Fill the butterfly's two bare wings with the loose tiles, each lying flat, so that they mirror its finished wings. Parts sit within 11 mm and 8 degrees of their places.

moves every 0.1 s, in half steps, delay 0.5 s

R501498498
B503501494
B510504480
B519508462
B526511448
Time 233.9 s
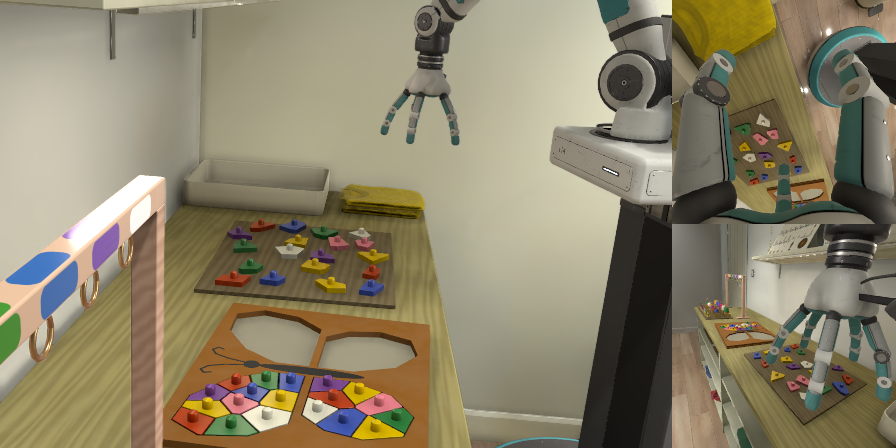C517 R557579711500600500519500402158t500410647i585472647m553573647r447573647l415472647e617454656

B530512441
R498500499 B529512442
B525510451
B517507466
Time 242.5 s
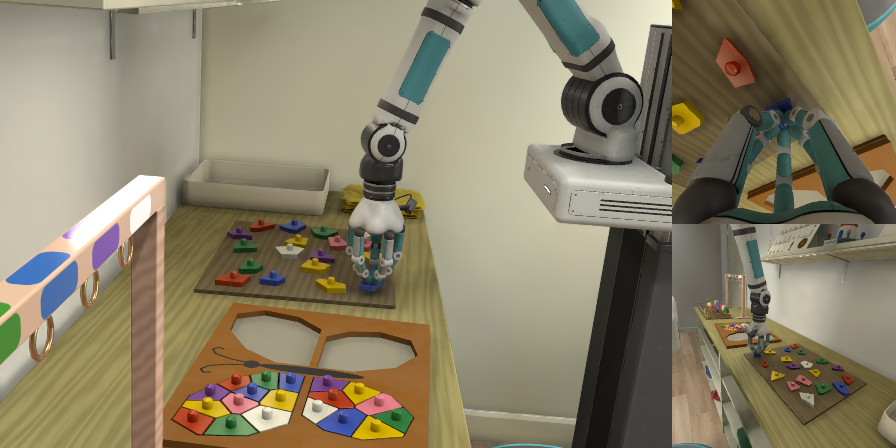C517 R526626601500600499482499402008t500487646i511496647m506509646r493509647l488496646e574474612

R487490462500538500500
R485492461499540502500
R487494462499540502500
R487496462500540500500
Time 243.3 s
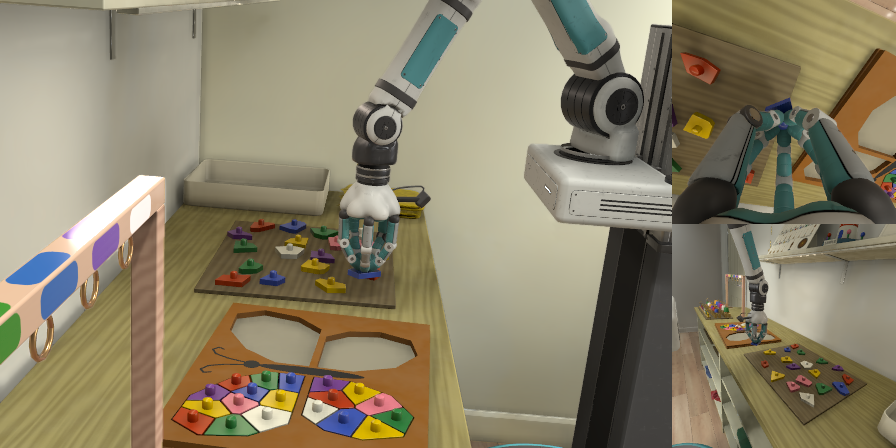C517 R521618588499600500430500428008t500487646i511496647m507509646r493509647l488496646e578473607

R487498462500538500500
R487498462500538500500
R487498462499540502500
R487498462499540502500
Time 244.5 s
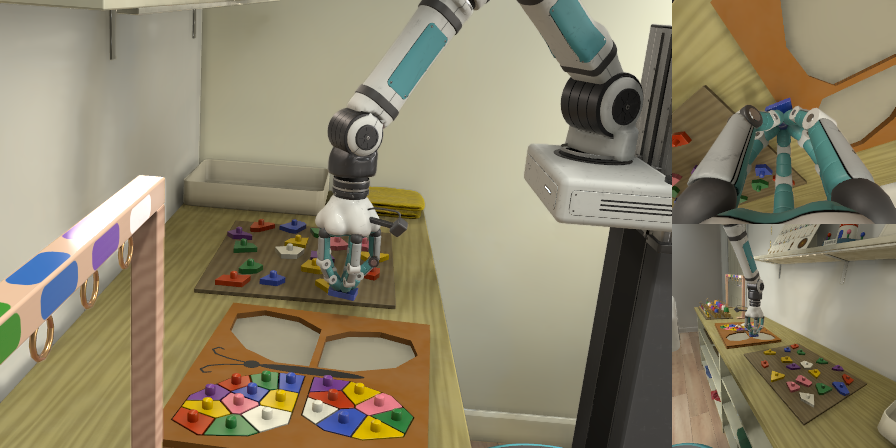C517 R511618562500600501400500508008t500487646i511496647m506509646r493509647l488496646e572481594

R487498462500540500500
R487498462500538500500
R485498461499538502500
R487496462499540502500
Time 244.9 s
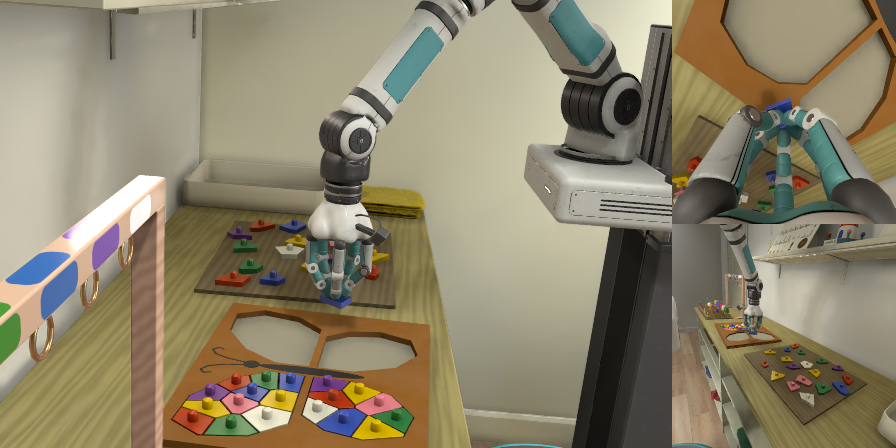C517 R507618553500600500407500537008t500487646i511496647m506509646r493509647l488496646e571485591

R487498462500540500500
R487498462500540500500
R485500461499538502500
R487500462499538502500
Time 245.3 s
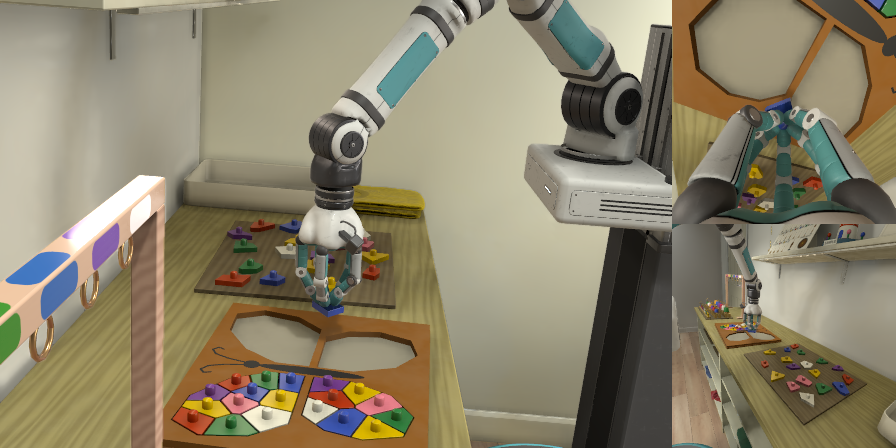C517 R503618543500600501424499566008t500487646i511496647m506509646r493509647l488496646e569489586

R487502462498540499500
R486504464498540499500
R488510465499538502500
R489516466499538502500
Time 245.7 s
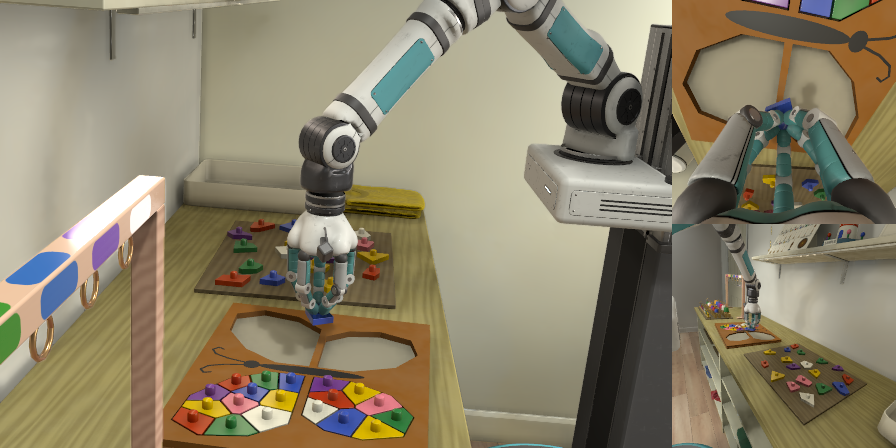C517 R500618536500600501444499583008t500487646i511496647m506509646r493509647l488496646e568494582

R492522474499534502500
R495530485500526500500
R499524495500516500500
R501512498
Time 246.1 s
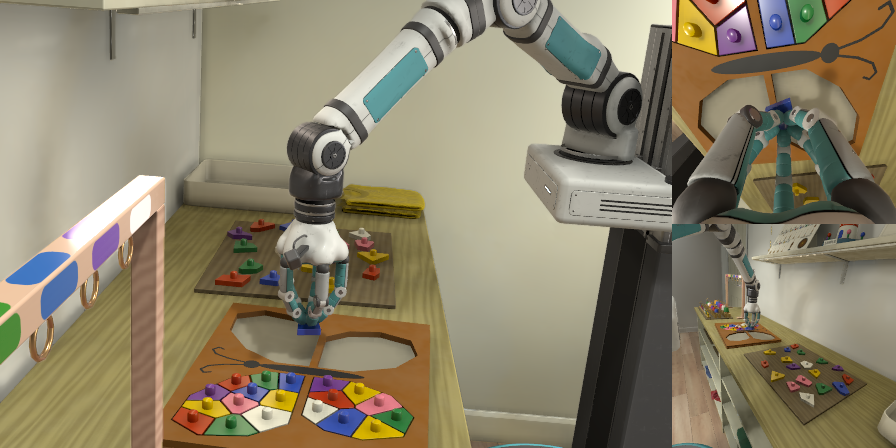C517 R497620528500600501471500596008t500487646i511496647m506509646r493509647l488496646e566501578

hold
hold
hold
R501498503
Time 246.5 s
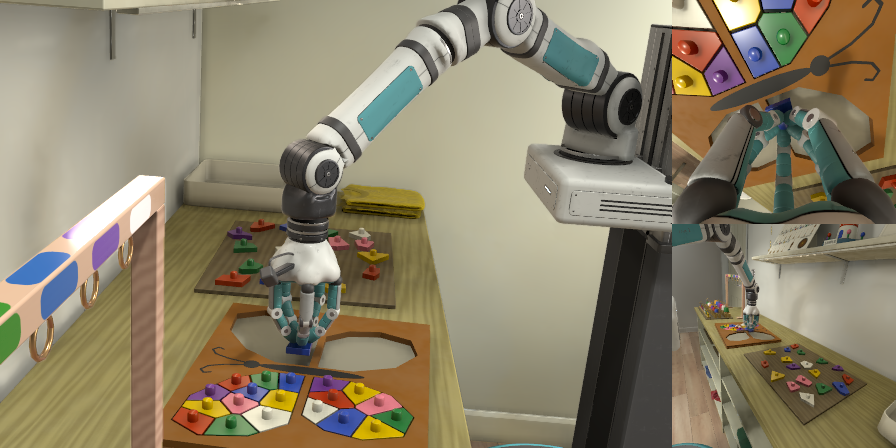C517 R496626524501600501490499600008t500487646i511496647m506509646r493509647l488496646e564507575

R500502504501500503500
R501506505
R502508504
R502508501
R502508501
R503506499
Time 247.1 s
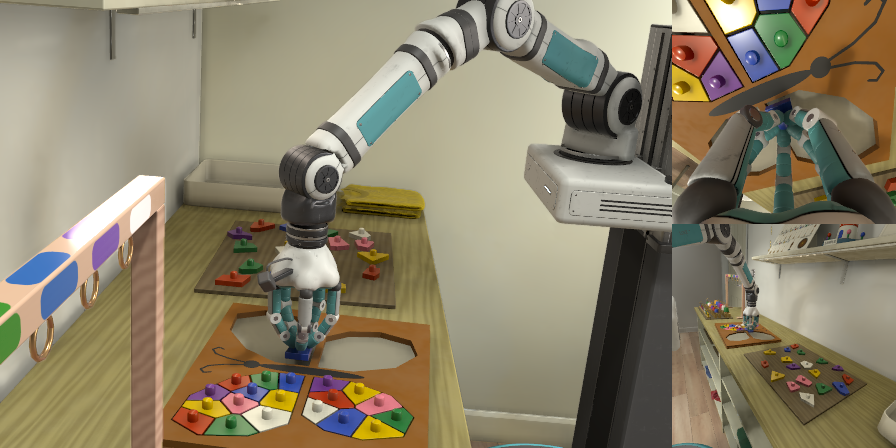C517 R495627524500600501491499600008t500487646i511496647m506509646r493509647l488496646e564508575

R504504500
R504502500
hold
R502498501
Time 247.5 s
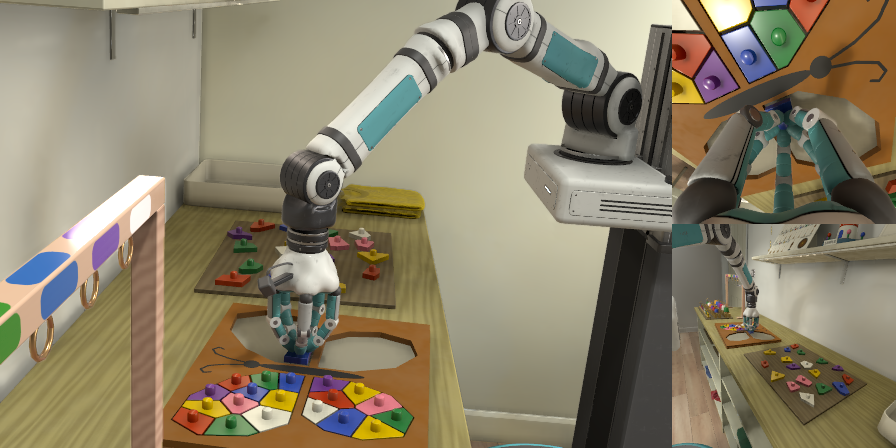C517 R495629524499600501491499600008t500487646i511496647m506509646r493509647l488496646e563509575

hold
hold
Rt500506497i490503495m495493496r505492495l510502495
Rt500499500i499500500m500499500r500499500l501500500
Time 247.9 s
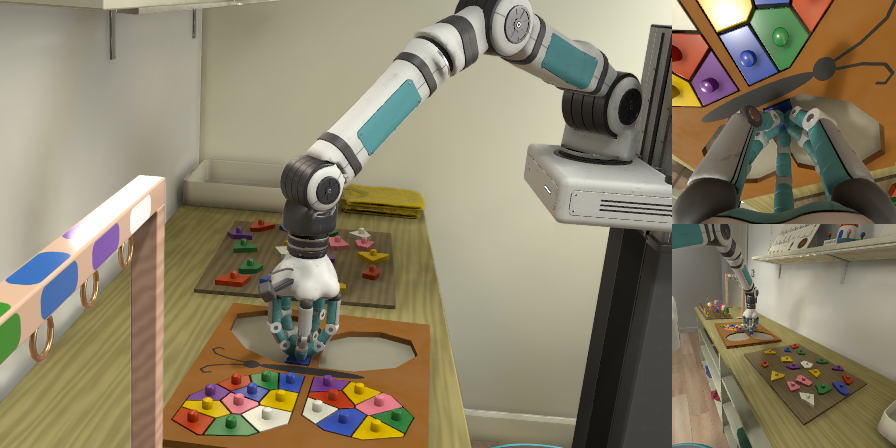C517 R496630523499600501491499600008t500487646i511496647m506509646r493509647l488496646e563510574

Ri501500500m500501500r500501500l499500500
Rm500500499
Rt500500499i500500499m500500499r500500499l500500499
Rt500499499i501500499m501501499r499501499l499500499
Rt500495499i504499499m503504499r497503499l496499499
Ri505498499r497504499l495498499
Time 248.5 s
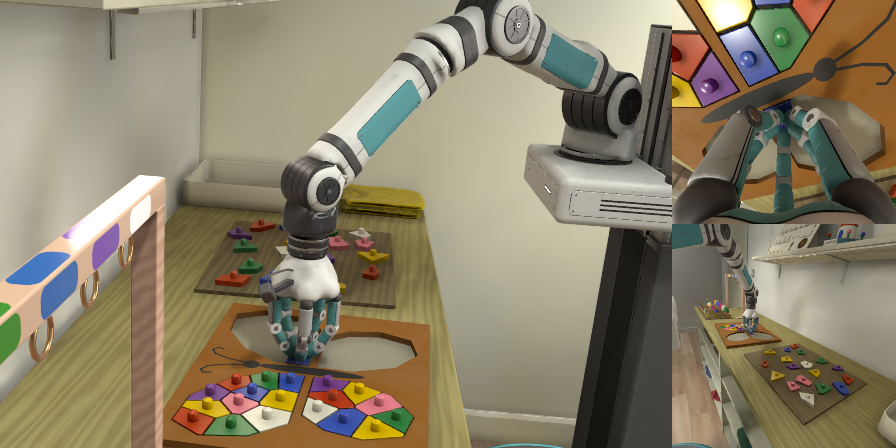C517 R496631523499600501491499600011t500485647i512496648m507510647r492510647l487495647e563510574

Rt500498500r498503500l497499500
Rt500500501m502502501r498503501
R502486501i501500501
R502466501
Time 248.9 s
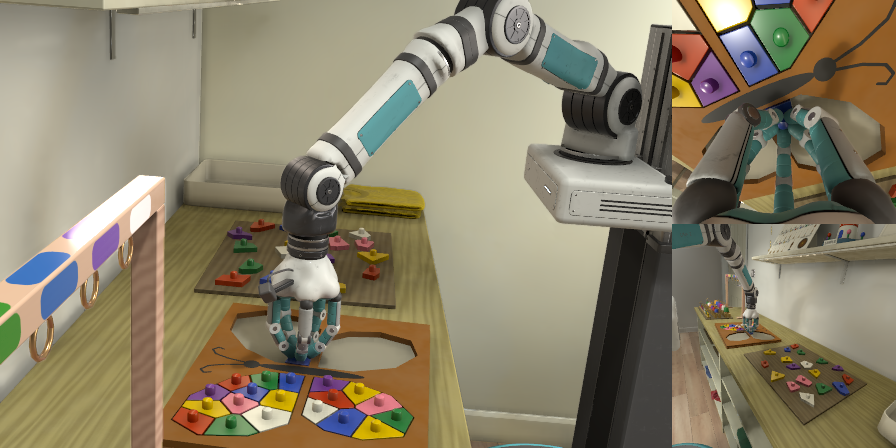C517 R496631523499600501491499600014t500483646i514495646m508511646r491512646l485495646e563510574

R496454523m500501500
R485456558
R476468586
R474484598
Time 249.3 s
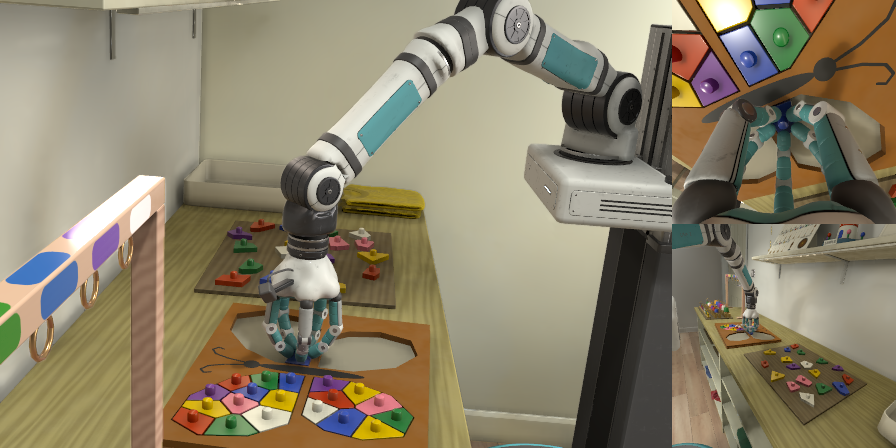C517 R496630523499600501491499600022t500481646i518494646m511515646r489515647l482494646e563509574

R474494601
R473496600
R473496600500502500500
R473498600
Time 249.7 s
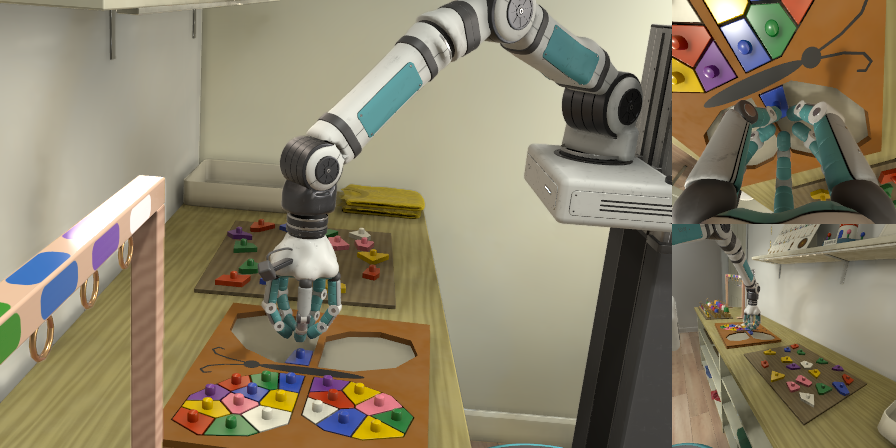C517 R493622531499600501491499600022t500481647i518494647m511515646r488516647l482494646e563501581

R473498600500500500500
R474498601
R474498601
R473498600
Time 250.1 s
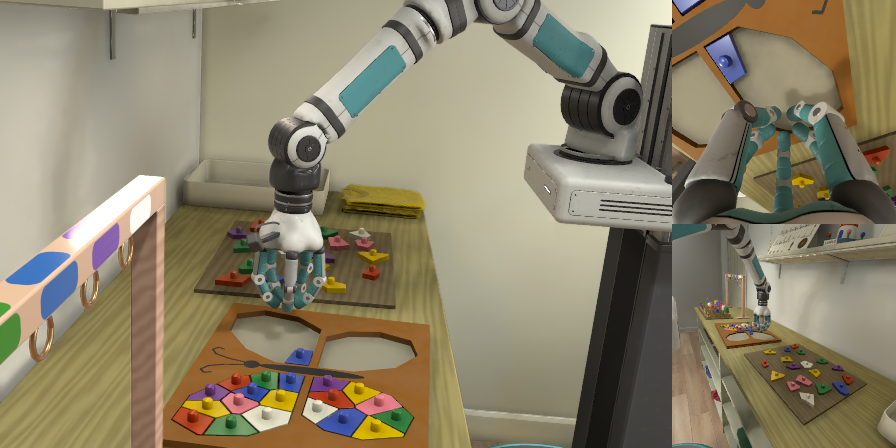C517 R487621552499600501491499600022t500481647i518494647m511515646r488516647l482494646e560497591

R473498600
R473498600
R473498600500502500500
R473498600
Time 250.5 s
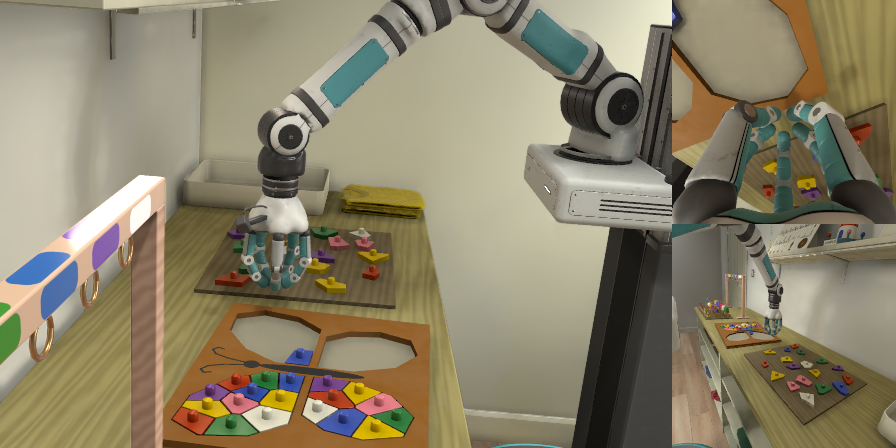C517 R481621574499600500491500600022t500481647i518494647m511515646r488516647l482494646e557495601

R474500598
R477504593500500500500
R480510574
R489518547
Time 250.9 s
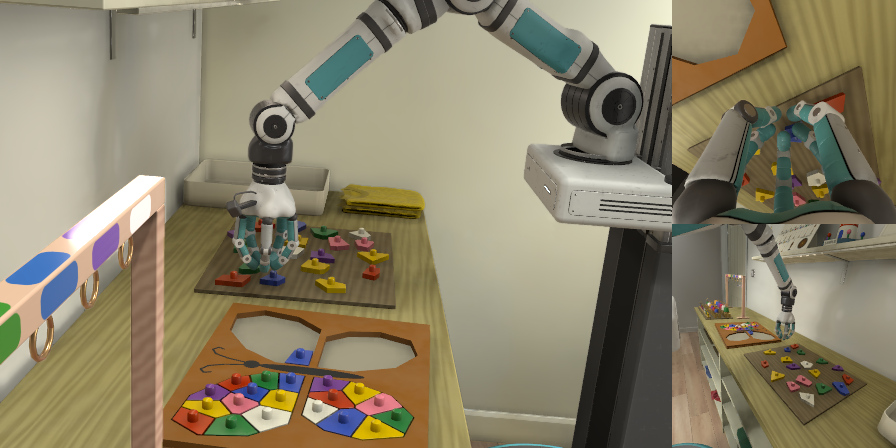C517 R474621598500600500492500600022t500481647i518494647m511515646r488516647l482494646e554496612

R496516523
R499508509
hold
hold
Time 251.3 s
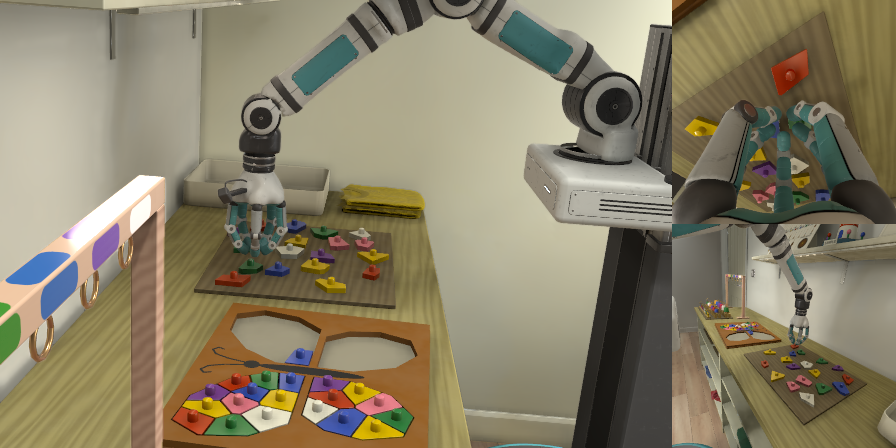C517 R469622617500600500492500600022t500481647i518494647m511515646r488516647l482494646e551500621

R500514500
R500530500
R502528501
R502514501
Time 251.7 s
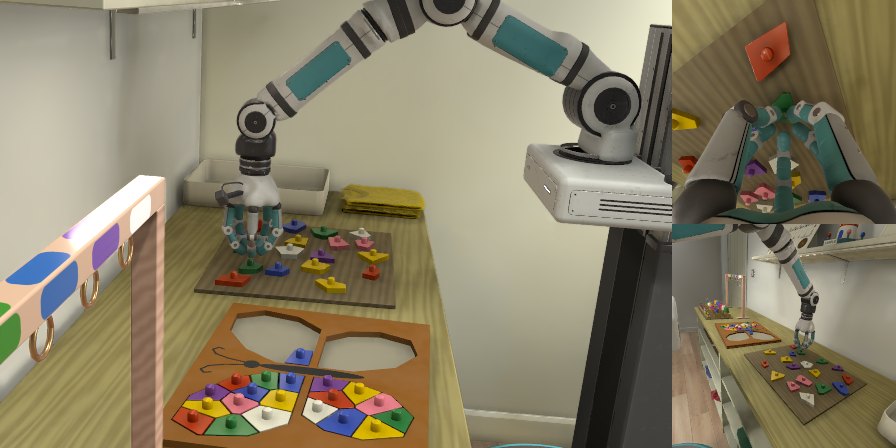C517 R468625620500600500492500600022t500481647i518494647m511515646r488516647l482494646e550502622

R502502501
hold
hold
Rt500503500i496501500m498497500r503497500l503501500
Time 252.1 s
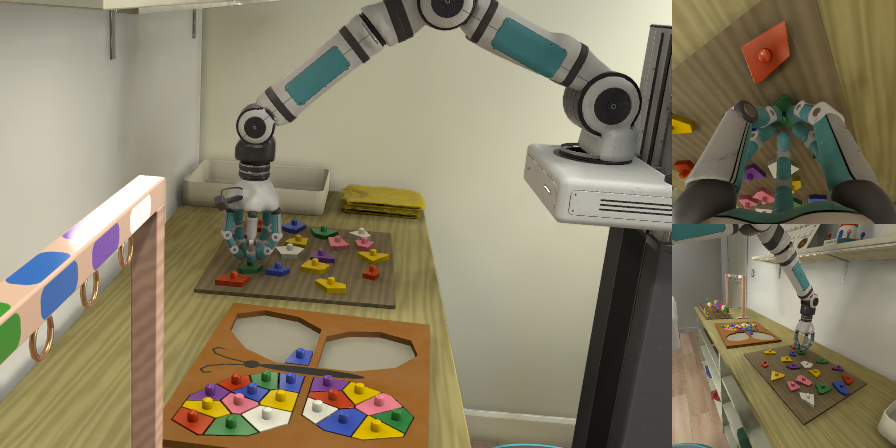C517 R467629620500600500492500600022t500481647i518494647m511515646r488516647l482494646e548505622

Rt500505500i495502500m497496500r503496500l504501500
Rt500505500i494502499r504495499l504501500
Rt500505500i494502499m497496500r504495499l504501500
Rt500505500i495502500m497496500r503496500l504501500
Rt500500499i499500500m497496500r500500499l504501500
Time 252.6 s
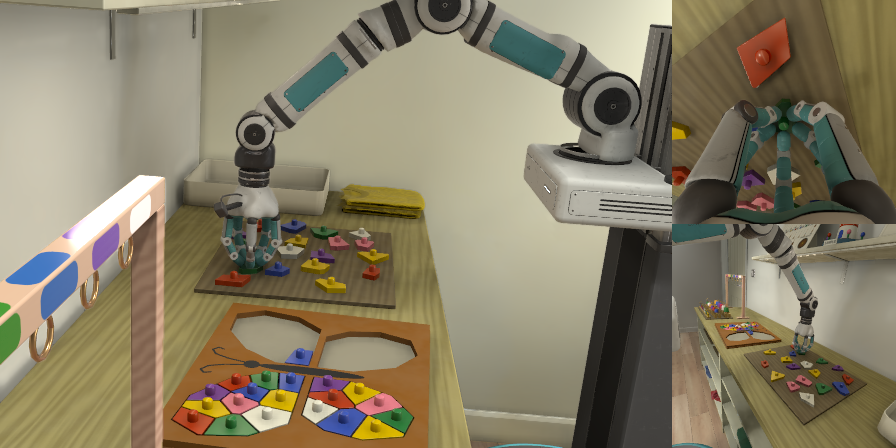C517 R467630620500600500492500600022t500482647i518494647m511515646r489515647l482494646e548505622

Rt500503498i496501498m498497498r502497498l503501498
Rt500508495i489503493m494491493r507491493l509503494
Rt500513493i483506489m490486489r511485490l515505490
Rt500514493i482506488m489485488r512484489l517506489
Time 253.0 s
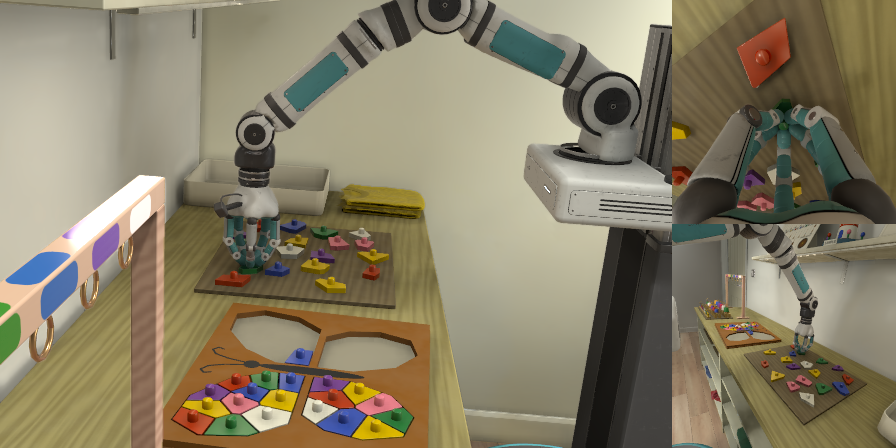C517 R467630620500600500492500600012t500486647i513496647m508511647r492511647l486495647e548505622

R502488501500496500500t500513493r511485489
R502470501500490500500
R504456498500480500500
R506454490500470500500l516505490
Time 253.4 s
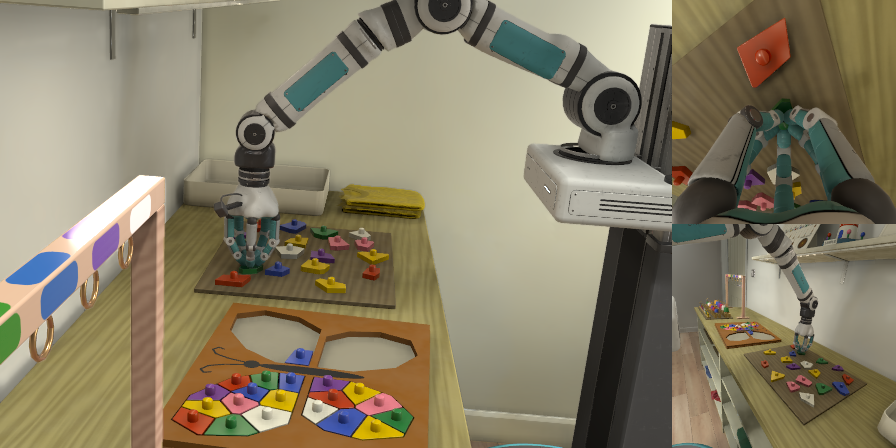C517 R467630620500600500492500600010t500487646i511496647m507510647r492511646l487496646e548505622

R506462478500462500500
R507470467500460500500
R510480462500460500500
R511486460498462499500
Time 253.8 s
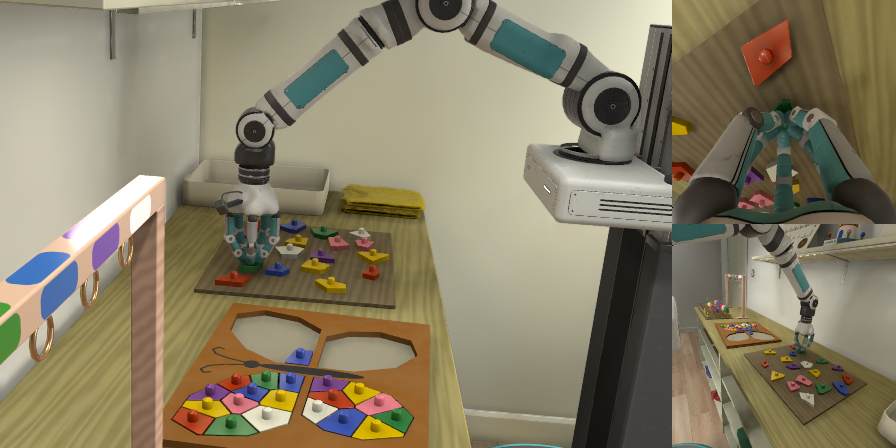C517 R467627620500600500487500599008t500488646i511497646m507510646r493510647l488496646e550502622

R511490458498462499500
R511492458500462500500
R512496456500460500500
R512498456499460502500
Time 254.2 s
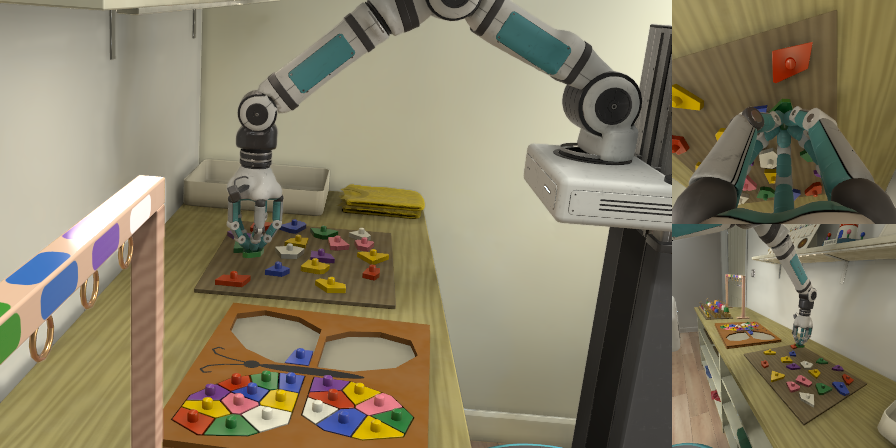C517 R469619614500600500460500592008t500488646i511497646m507510646r493510647l488496646e552497619

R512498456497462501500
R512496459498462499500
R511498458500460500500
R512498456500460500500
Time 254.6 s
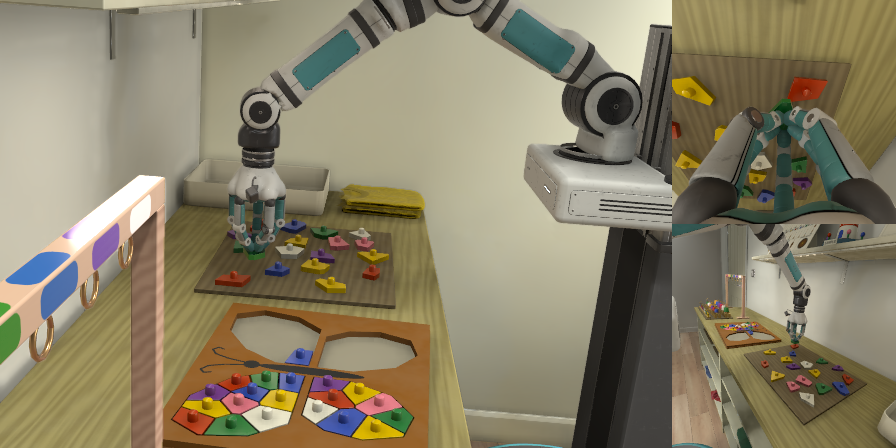C517 R471618603500600500432500574008t500488646i511497646m507510646r493510647l488496646e554496614

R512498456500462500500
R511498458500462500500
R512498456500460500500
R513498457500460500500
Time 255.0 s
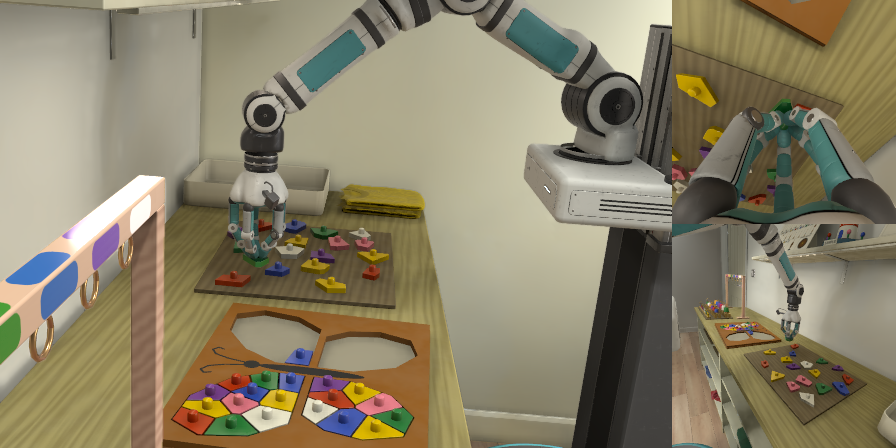C517 R473618595500600499416500554008t500488646i511497646m507510646r493510647l488496646e555496610

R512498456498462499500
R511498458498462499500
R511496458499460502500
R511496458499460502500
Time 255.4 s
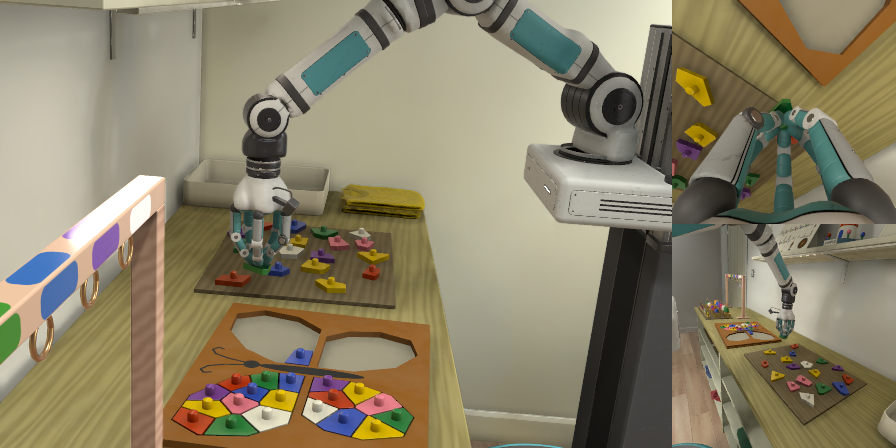C517 R475618585500600500404500527008t500488646i511497646m507510646r493510647l488496646e556496605

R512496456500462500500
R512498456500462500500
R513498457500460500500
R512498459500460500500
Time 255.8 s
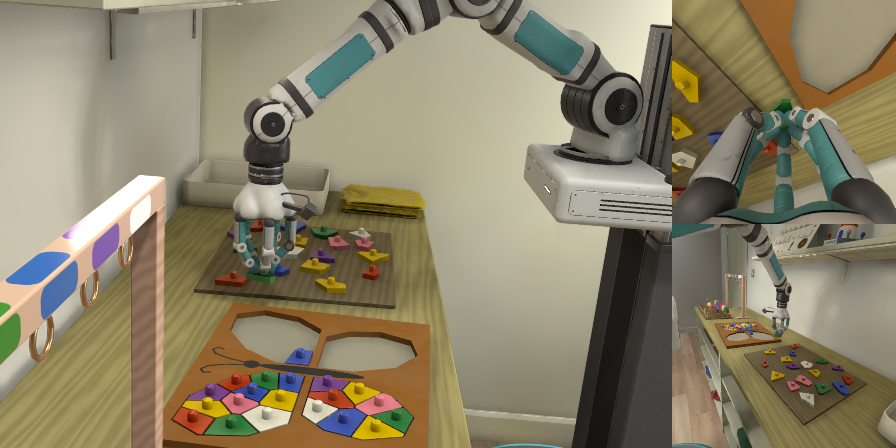C517 R477618574500600500400500494008t500488646i511497646m507510646r493510647l488496646e557497601

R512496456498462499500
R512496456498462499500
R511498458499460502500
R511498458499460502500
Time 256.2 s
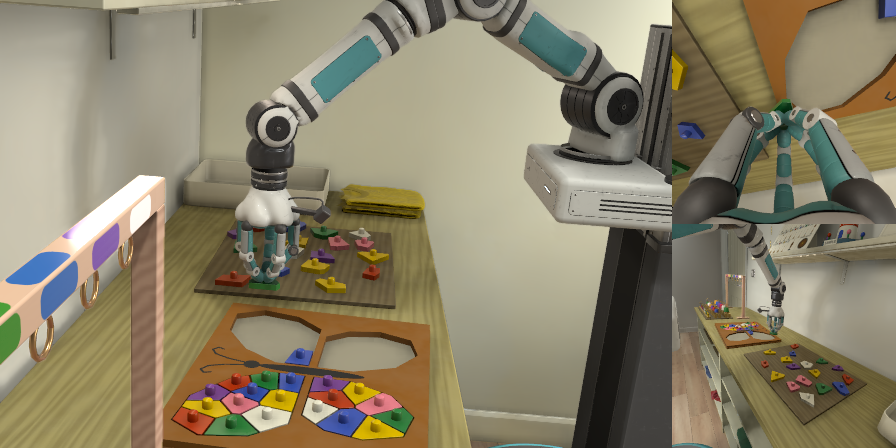C517 R479618565500600500405500469008t500488646i511497646m507510646r493510647l488496646e558498596

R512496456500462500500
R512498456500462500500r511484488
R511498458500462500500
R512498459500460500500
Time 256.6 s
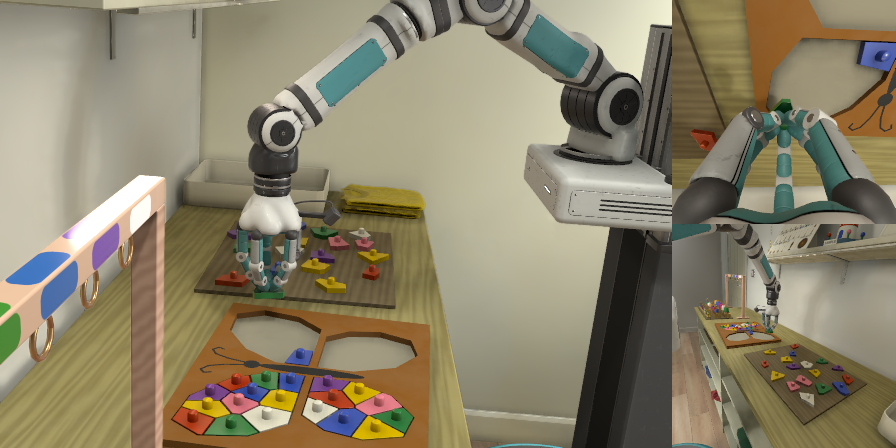C517 R481618555501600500418501442008t500488646i511497646m507510646r493510647l488496646e559500591

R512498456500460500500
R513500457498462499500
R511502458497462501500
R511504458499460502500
